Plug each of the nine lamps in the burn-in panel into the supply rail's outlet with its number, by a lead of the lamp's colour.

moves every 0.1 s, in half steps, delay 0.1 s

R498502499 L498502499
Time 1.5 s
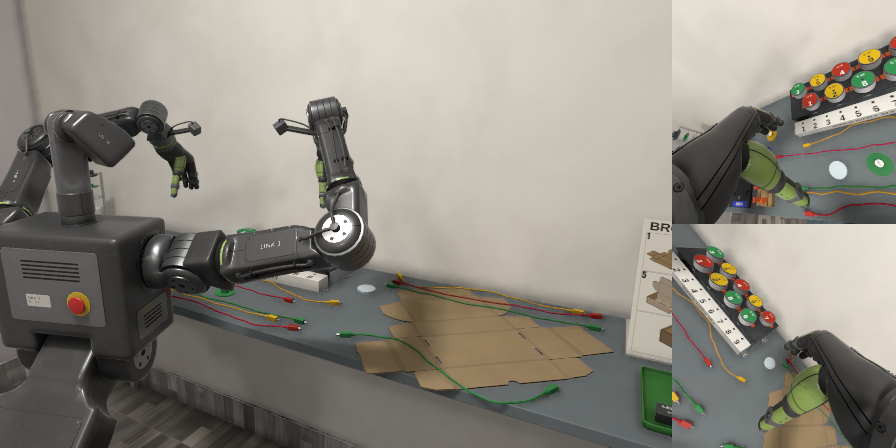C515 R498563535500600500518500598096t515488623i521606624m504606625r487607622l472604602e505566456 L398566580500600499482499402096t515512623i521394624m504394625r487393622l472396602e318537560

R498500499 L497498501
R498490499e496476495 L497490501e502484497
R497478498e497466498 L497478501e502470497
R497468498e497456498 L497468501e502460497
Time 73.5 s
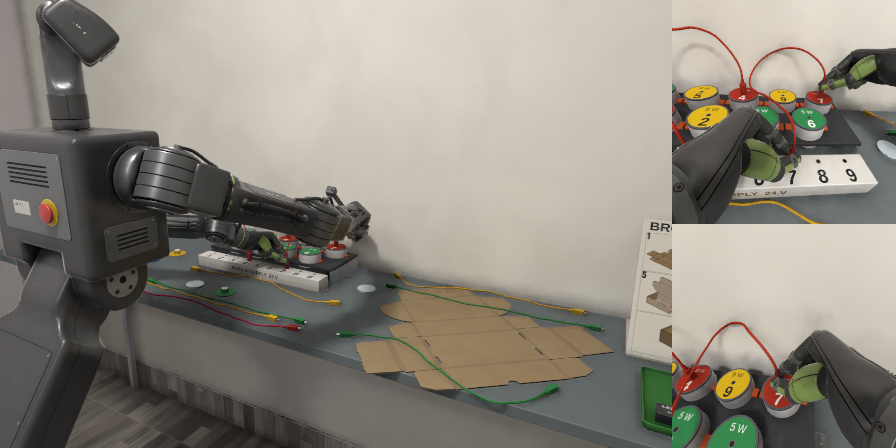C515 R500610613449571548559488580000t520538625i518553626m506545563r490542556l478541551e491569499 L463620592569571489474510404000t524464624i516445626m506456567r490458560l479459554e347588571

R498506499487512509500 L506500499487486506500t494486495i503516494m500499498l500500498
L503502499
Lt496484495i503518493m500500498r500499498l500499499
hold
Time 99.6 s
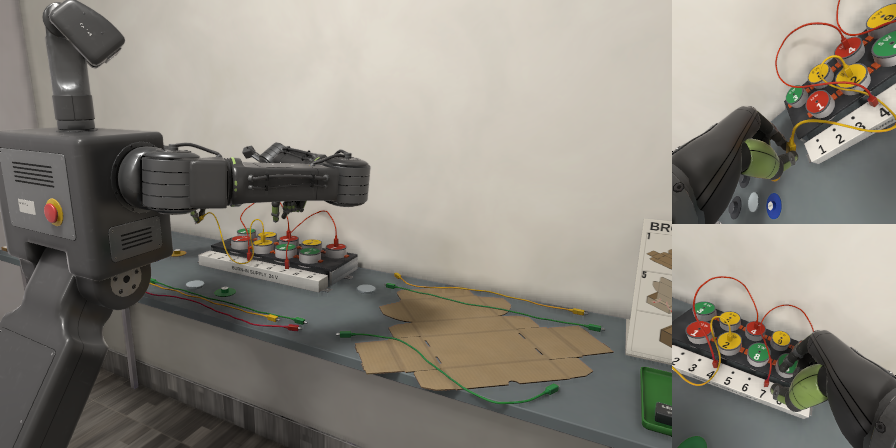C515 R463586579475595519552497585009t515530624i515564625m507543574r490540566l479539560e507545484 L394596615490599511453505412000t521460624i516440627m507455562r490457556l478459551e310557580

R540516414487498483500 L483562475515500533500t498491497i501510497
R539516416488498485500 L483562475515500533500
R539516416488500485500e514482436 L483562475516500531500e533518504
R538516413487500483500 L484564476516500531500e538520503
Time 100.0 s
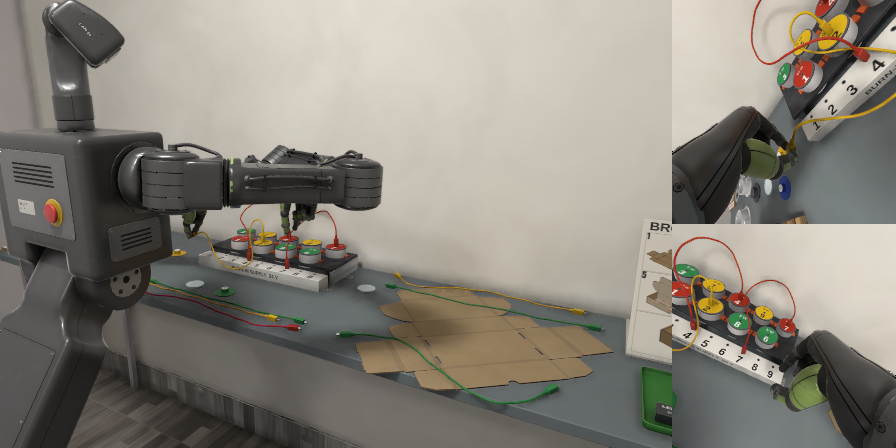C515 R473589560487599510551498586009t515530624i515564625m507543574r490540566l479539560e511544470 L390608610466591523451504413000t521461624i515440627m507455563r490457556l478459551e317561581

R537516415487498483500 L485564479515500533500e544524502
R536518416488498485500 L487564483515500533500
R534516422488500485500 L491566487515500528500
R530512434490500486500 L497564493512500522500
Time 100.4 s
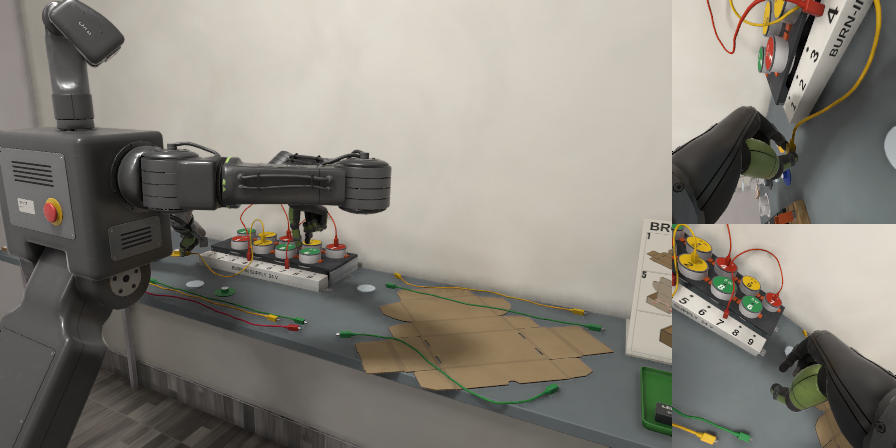C515 R482592541499600502550499587009t515530624i515564625m507543574r490540566l479539560e513542454 L386621606445577533451502413000t521461624i515440627m507455563r490457556l478459551e326568581

R522510450492498490500 L499554497506500513500
R512508465495498492500 L498540499501500506500
R503504483498500496500 L498522499
R499502494
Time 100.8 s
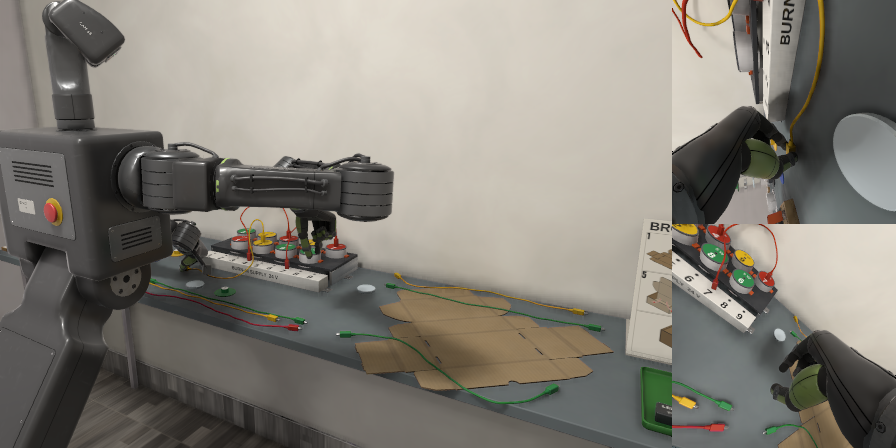C515 R488594530507600496549500587009t515530624i515564625m507543574r490540566l479539560e512542443 L385632605437568537451501413000t521461624i515440627m507455563r490457556l478459551e332574579

hold
hold
hold
hold
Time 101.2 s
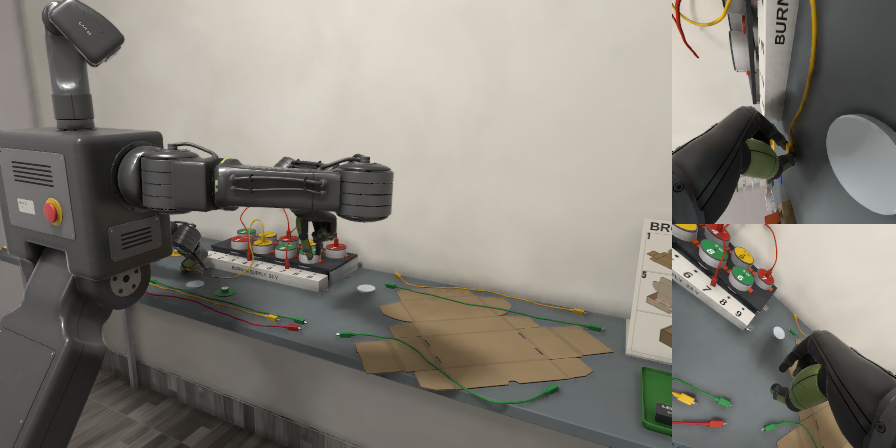C515 R488594529508600496549500587009t515530624i515564625m507543574r490540566l479539560e512542443 L385633605437568537450501413000t520461624i515439627m507455563r490457556l478459551e332575579

R496502502
hold
hold
R496500500 Lt500491497i502512497
Lt499492497i501511497
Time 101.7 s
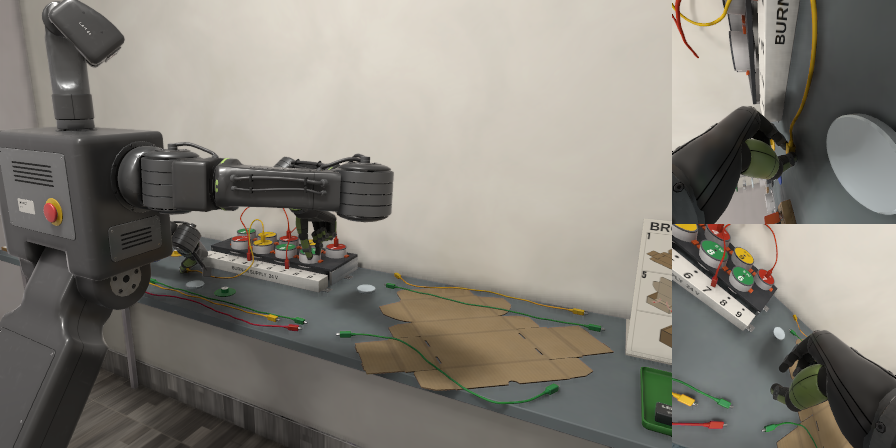C515 R488594529508600496550500587009t515530624i515564625m507543574r490540566l479539560e512542443 L385633605437568537450501413000t520461624i515439627m507455563r490457556l478459551e332575579

hold
Lt500495498i501506498
Lt500499500i500501500
Lt500502500i500498500
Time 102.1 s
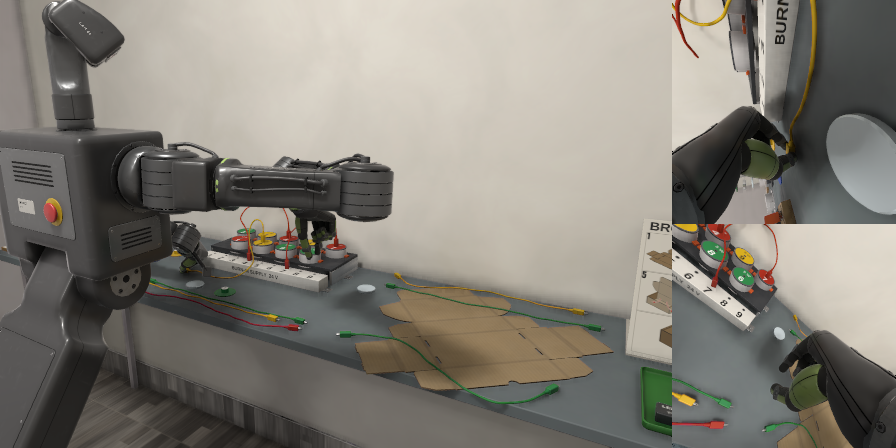C515 R488594529508600496549500587009t515530624i515564625m507543574r490540566l479539560e512542443 L385633605437568537450501413000t519461624i515439627m507455563r490457556l478459551e332575579

R498502499 Lt500504500i499496499
Lt499508500i499494499m500500502r500501502l500500501
Lt498510500i500496498m500501505r500500504
Lt496509500i500500499m500502507r500501504l501502505
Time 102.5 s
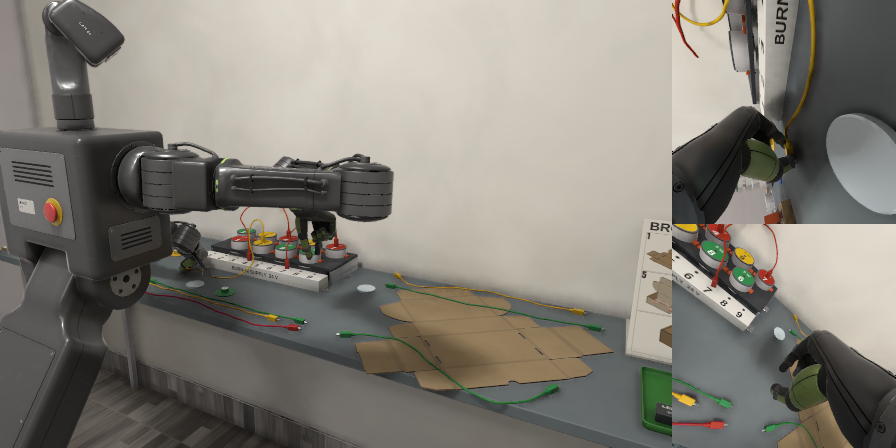C515 R488594529508600496549500587009t515530624i515564625m507543574r490540566l479539560e512542443 L385633605437568537450501413004t519464624i515435626m507455564r490457556l478459551e332575579

Lt497503500m499500504r500502506l501501503
Li500503500m499499504r500502505l501503504
Lm500500502r500501504l501502503
L497498501m500500502l501501503
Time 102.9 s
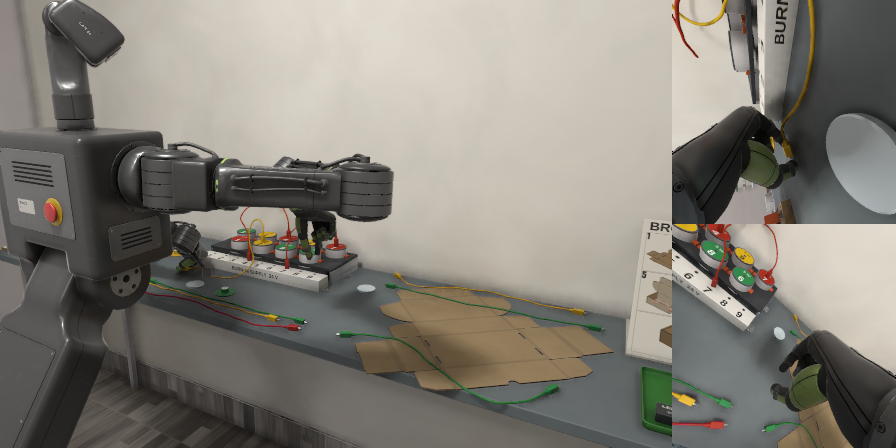C515 R488594529508600496549500587009t515530624i515564625m507543574r490540566l479539560e512542443 L385633605437568537450501413011t516471624i515435625m506456570r490460563l478460555e332575579

L497490501m500500502r500500502
L497482501502500501500m500500502
L497478501l500499501e499480509
L497482501501498498500e499482509
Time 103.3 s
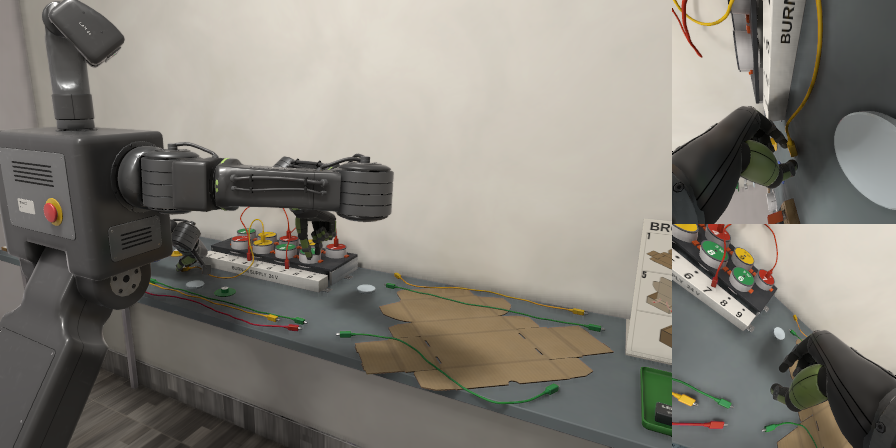C515 R488594529508600496549500587009t515530624i515564625m507543574r490540566l479539560e512542443 L385630606437568537450502413010t516471624i515436625m506456573r490460566l479462558e332574579

L498492499m500500501
L498500499500500500500l500500501
hold
L498502499
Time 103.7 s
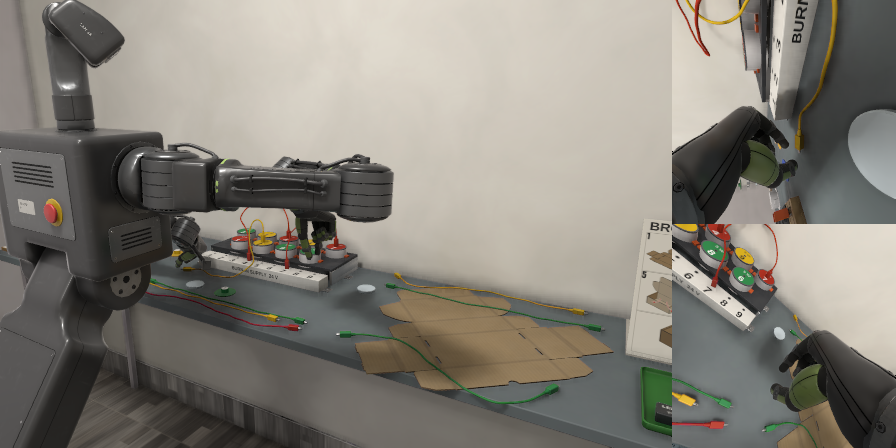C515 R488594529508600496549500587009t515530624i515564625m507543574r490540566l479539560e512542443 L385628606437568537451502413010t516471624i515436625m507456574r490460566l479461559e331572580

hold
hold
L498504499
hold
hold
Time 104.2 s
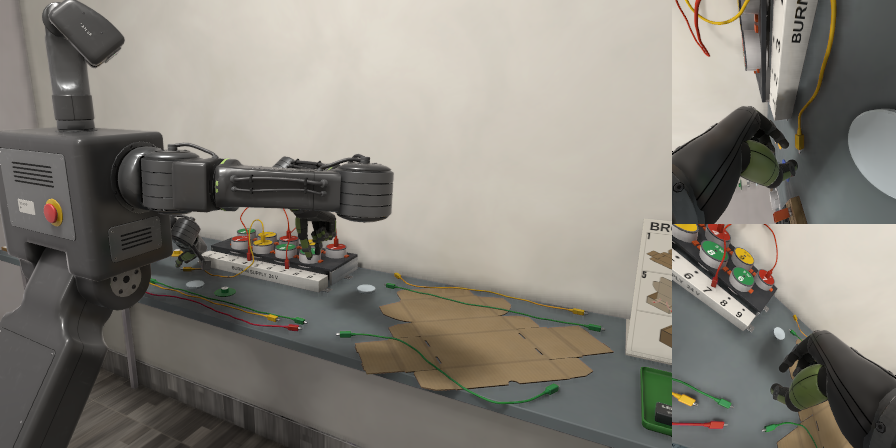C515 R488594529508600496549500587009t515530624i515564625m507543574r490540566l479539560e512542443 L385628606437568537451502413010t516471624i515436625m507456574r490460566l479461560e331572580

L497502501
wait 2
L506498499498502496500
L517496499493504489500
L528494501488506481500
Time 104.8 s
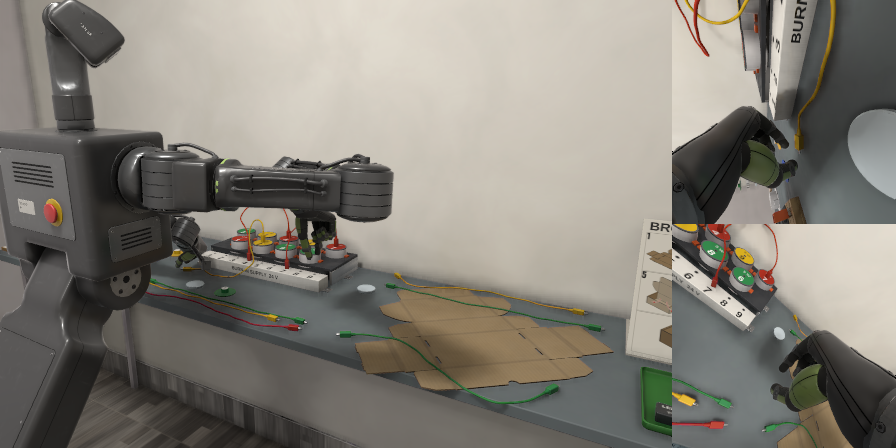C515 R488594529508600496550500587009t515530624i515564625m507543574r490540566l479539560e512542443 L385628606438569537450502413010t516471624i515436625m507456574r490460566l479461560e331572580

L535492501486506477500
L538490500484508476500
L538492500484508473500
L532496501485508474500
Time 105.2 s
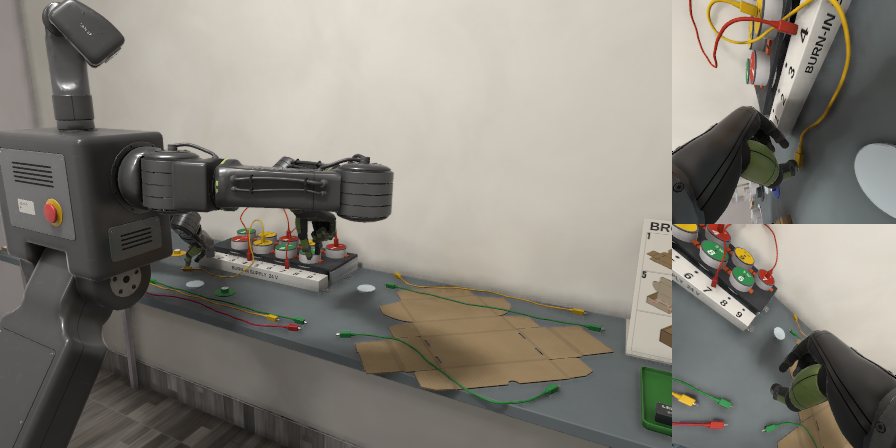C515 R488594529508600496549500587009t515530624i515564625m507543574r490540566l479539560e512542443 L394626606451581532446501416010t516471624i515436625m507456574r490460566l479461560e329571581

L525500502487506480500
L513504501491504485500
L504510500493504489500
L500510500
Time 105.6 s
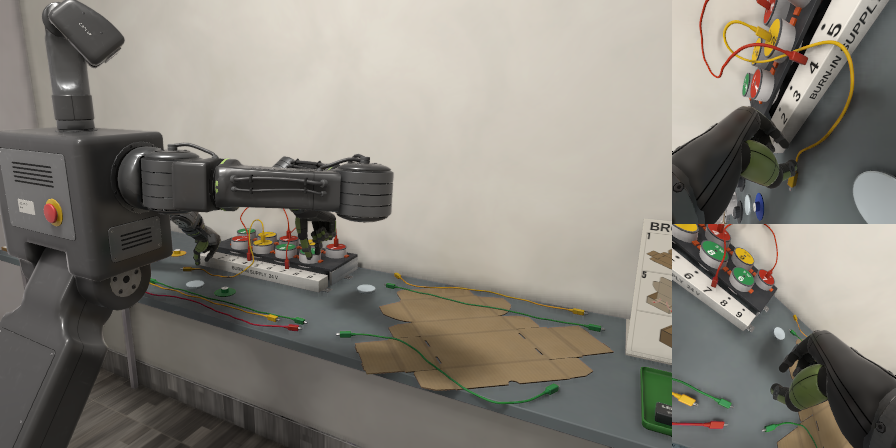C515 R488594529508600496549500587009t515530624i515564625m507543574r490540566l479539560e512542443 L400626606466591525443502418010t516471624i515436625m507456574r490460566l479461560e326570580

L498506499499500497500
L498502499
hold
hold
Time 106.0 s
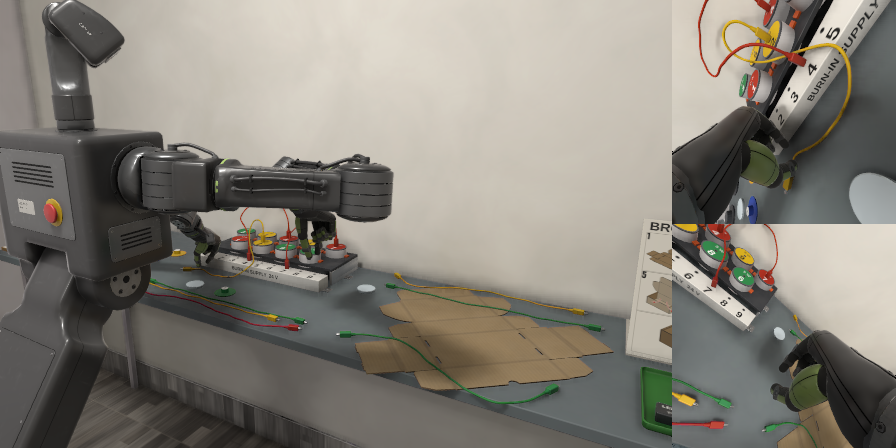C515 R488594529508600496550500587009t515530624i515564625m507543574r490540566l479539560e512542443 L400627606469592524442502418010t516471624i515436625m507456574r490460566l479461560e325571580

hold
hold
L497502501
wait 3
L496502500501496503500
L493502500501490503500e510490506
L491502504501484506500
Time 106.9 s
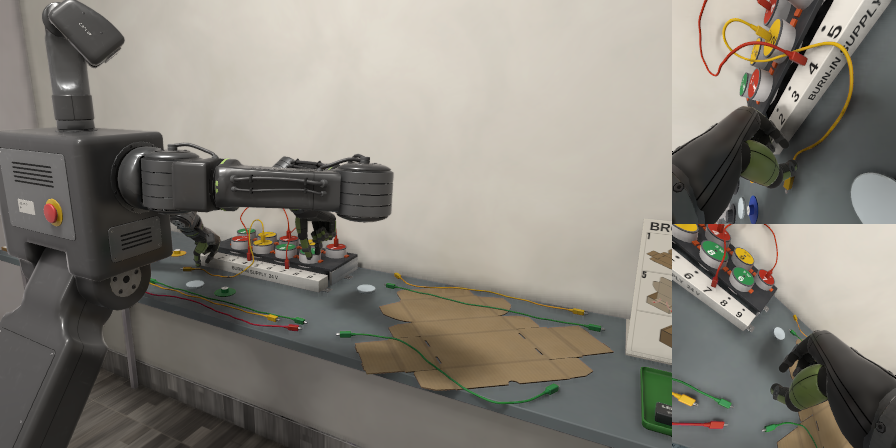C515 R488594529508600496549500587009t515530624i515564625m507543574r490540566l479539560e512542443 L400627606468592524443502418010t516471624i515436625m507456574r490460566l479461560e325571580

L486502503502480508500
L483502504504474509500
L480502506504468512500
L479502508503466514500
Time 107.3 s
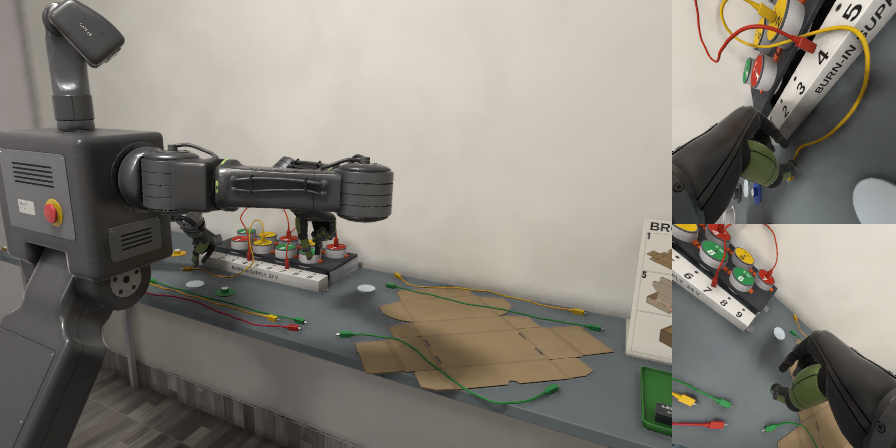C515 R488594529508600496550500587009t515530624i515564625m507543574r490540566l479539560e512542443 L397627607460589520457500410010t516471624i515436625m507456574r490460566l479461560e329571581

L479502508503466514500
L480504506505468515500
L480504506506468513500
L480502506504470512500
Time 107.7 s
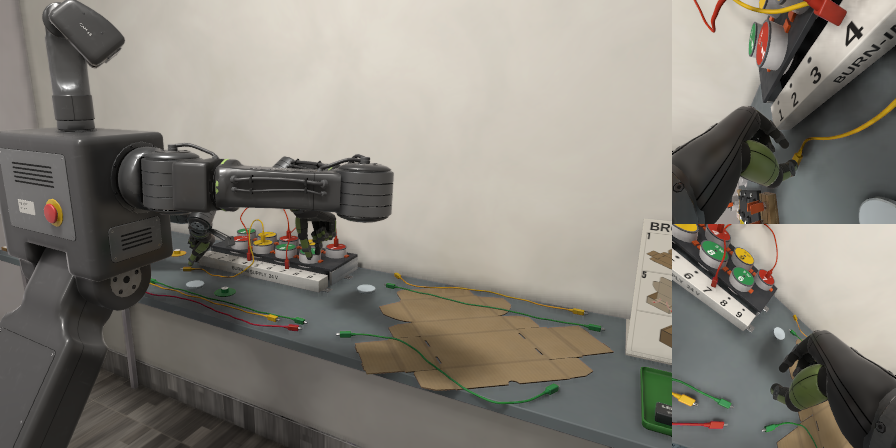C515 R488594529508600496549500587009t515530624i515564625m507543574r490540566l479539560e512542443 L392627608446584510481500402010t516471624i515436625m507456574r490460566l479461560e337573580

L482502505503474511500
L487502506502480508500
L491502504501486506500
hold
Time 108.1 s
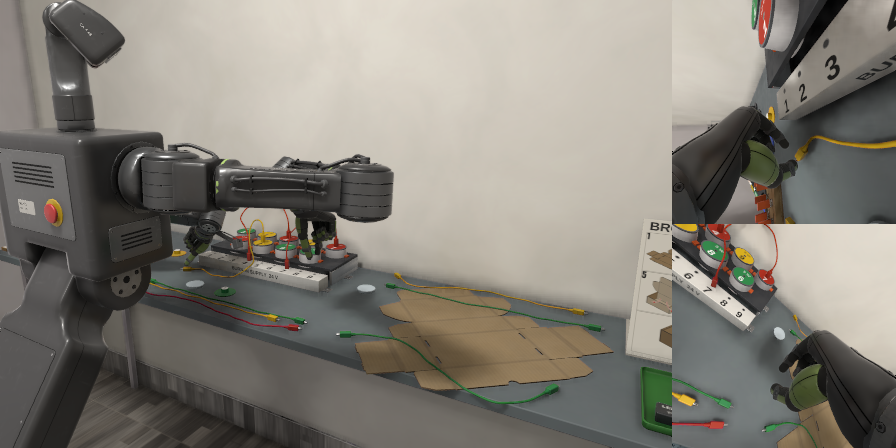C515 R488594529508600496549500587009t515530624i515564625m507543574r490540566l479539560e512542443 L388627609439579500501501400010t516471624i515436625m507456574r490460566l479461560e343575579

hold
L496510500502500497500
L496518500e493494503
L496524500499500497500
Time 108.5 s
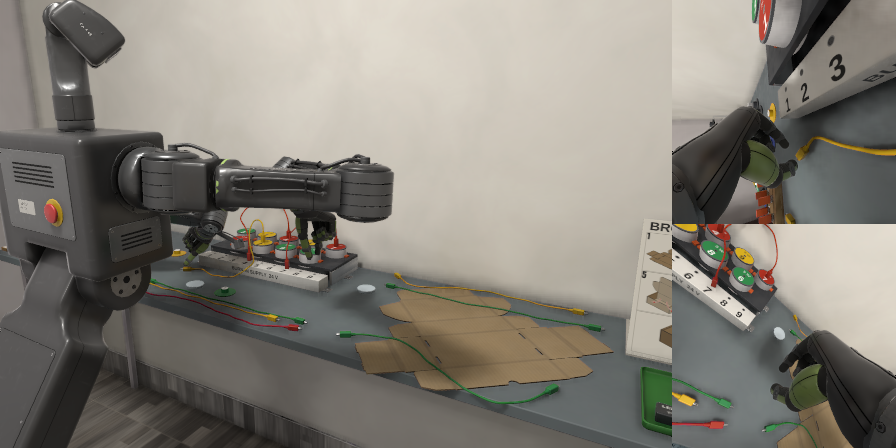C515 R488594529508600496549500587009t515530624i515564625m507543574r490540566l479539560e512542443 L388628609439579499504502400010t516471624i515436625m507456574r490460566l479461560e343575579

L498524499
L498520499
L500514500501502498500
hold
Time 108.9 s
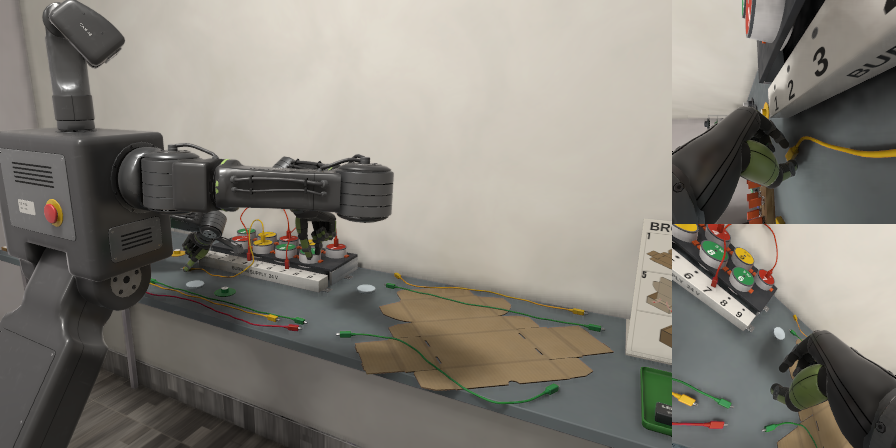C515 R488594529508600496550500587009t515530624i515564625m507543574r490540566l479539560e512542443 L388633609439579499504502400010t516471624i515436625m507456574r490460566l479461560e343576579

L497504498500500500500
L496502500t500499501
hold
Lt500496500i500505500
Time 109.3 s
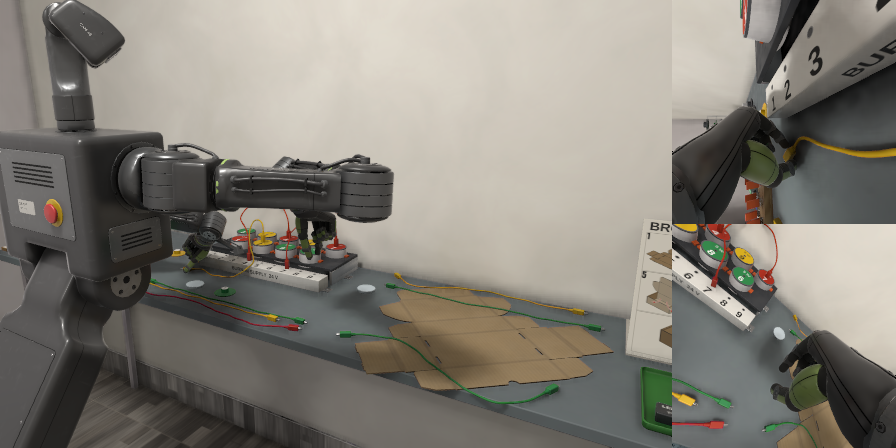C515 R488594529508600496550500587009t515530624i515564625m507543574r490540566l479539560e512542443 L388633609440580499503502400009t515470624i515436625m507456574r490460566l479461560e343577578

Lt500494500
Li501505500
Lt501495500i501505500
Lt501499500i501505500
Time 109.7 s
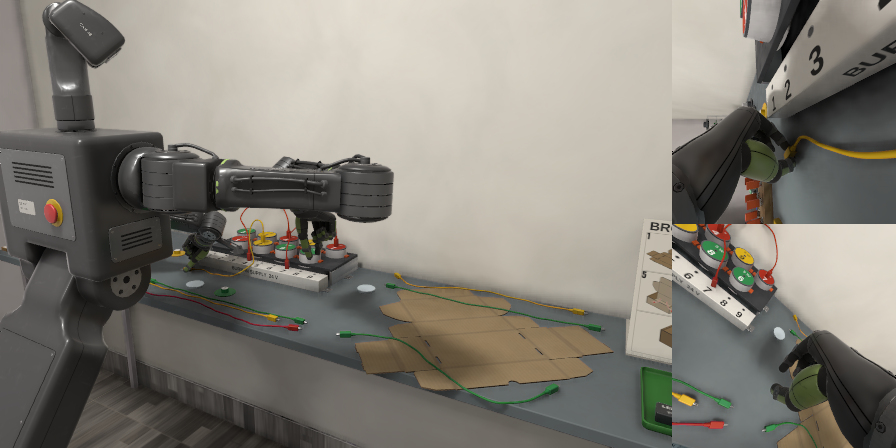C515 R488594529508600496550500587009t515530624i515564625m507543574r490540566l479539560e512542443 L387633609440580499504502400002t514466625i516440626m507456574r490460566l479461560e343577578

Lt501496499i500504499l500500499
Lt501492497i501508497m500500497r500500498l500500498
Lt501491497r500500497l501500497
Lt501494498i501504498m500500497
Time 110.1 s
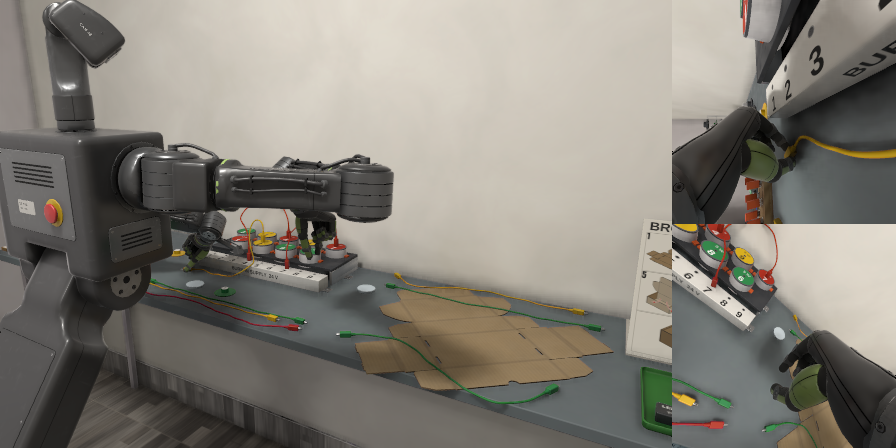C515 R488594529508600496549500587009t515530624i515564625m507543574r490540566l479539560e512542443 L387633610440580499504502400001t515465624i516442626m507456573r490460565l479461559e343577578

Lt501495499m500500497r500500497l501500497
Lm500500497r500500497
Lm500500497
Lr499499498l500499499
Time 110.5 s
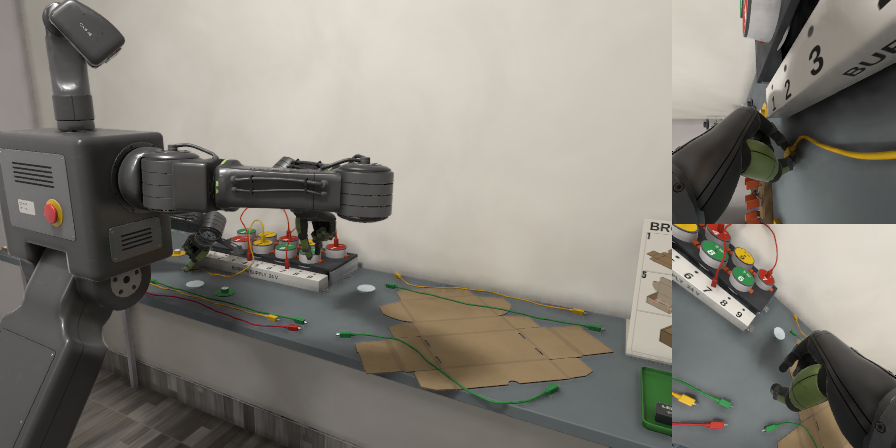C515 R488594529508600496549500587009t515530624i515564625m507543574r490540566l479539560e512542443 L387633609440580499504502400001t515465624i516441625m507456569r491460561l479461555e343577578

L498500499t501494498i501506498m500500498
L501488498500502493500t501493498i501507498m500500498r500499498l500499499
L503472495498504485500m500500497r500499498l500499498
L505454496494504475500r500499498
L504442500494506468500m500500498r500499498l500499498
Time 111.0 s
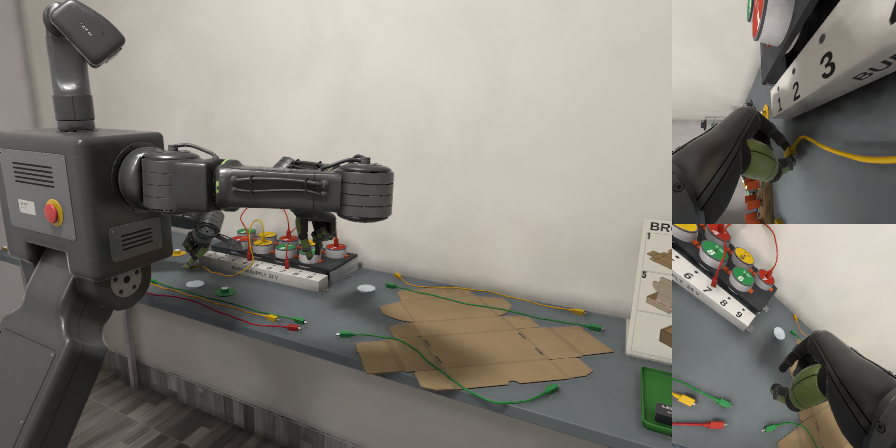C515 R488594529507600496549500587009t515530624i515564625m507543574r490540566l479539560e512542443 L388630609444583500502501400001t515464624i516442625m507456566r490459559l479460554e340575579

L505436508493508465500
L506436513493508465500
L505438518493508465500e451464507
L504438519492506464500e450464504
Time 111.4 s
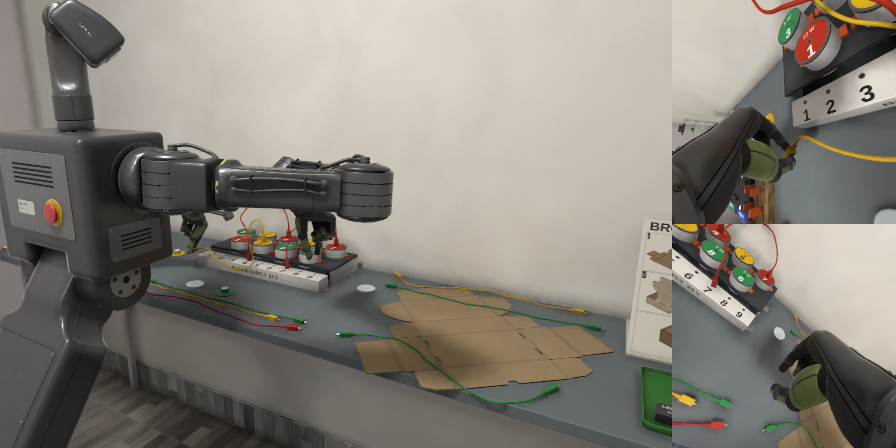C515 R488594529508600496549500587009t515530624i515564625m507543574r490540566l479539560e512542443 L391617610467594498496496400001t515464624i516442625m507456564r490458557l478459552e329570581

L504438519492506464500e454468502
L504440519493508465500
L504440519493508465500
L504444519493508465500
